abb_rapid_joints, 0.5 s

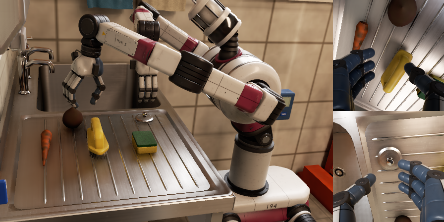R joints 149 19 86 104 -59 -89 -6, 513 -10 989, -1 0 -100, 0 100 0, 38, tips 0 -31 145, 23 24 147, 0 24 147, -23 24 147. L joints 144 18 82 62 -75 -96 65, 744 121 1033, 16 2 -99, -92 -35 -15, 50, tips 0 37 145, 23 -31 147, 0 -31 147, -23 -31 147. Torso joints 66. Camera 832 1252 1512, -28 -87 -41, -96 27 8
T_ROB_R: MoveAbsJ [149.2,18.8,85.8,104.1,-59.4,-88.7,-6.1], vmax, fine, tool0;
T_ROB_R: g_MoveTo 37.6;
T_ROB_R: Set_thumb [0.0,-30.9,145.0];
T_ROB_R: Set_index [23.0,24.4,146.6];
T_ROB_R: Set_middle [0.0,24.4,146.6];
T_ROB_R: Set_ring [-23.0,24.4,146.6];
T_ROB_L: MoveAbsJ [144.5,17.6,81.6,62.4,-74.6,-96.0,64.8], vmax, fine, tool0;
T_ROB_L: g_MoveTo 50.2;
T_ROB_L: Set_thumb [0.0,36.6,145.0];
T_ROB_L: Set_index [23.0,-31.3,146.7];
T_ROB_L: Set_middle [0.0,-31.3,146.6];
T_ROB_L: Set_ring [-23.0,-31.3,146.6];
Set_torso [66.1];

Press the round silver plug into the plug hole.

T_ROB_R: MoveAbsJ [149.2,19.1,85.8,104.3,-59.4,-88.6,-6.2], vmax, fine, tool0;
T_ROB_R: g_MoveTo 32.0;
T_ROB_R: Set_thumb [0.0,-27.2,145.0];
T_ROB_R: Set_index [23.0,25.0,147.0];
T_ROB_R: Set_middle [0.0,25.0,147.0];
T_ROB_R: Set_ring [-23.0,25.0,147.0];
T_ROB_L: MoveAbsJ [139.3,11.7,80.9,43.6,-78.1,-91.4,31.5], vmax, fine, tool0;
T_ROB_L: g_MoveTo 47.8;
T_ROB_L: Set_thumb [0.0,33.5,144.7];
T_ROB_L: Set_index [23.0,-32.1,146.3];
T_ROB_L: Set_middle [0.0,-32.1,146.3];
T_ROB_L: Set_ring [-23.0,-32.1,146.3];
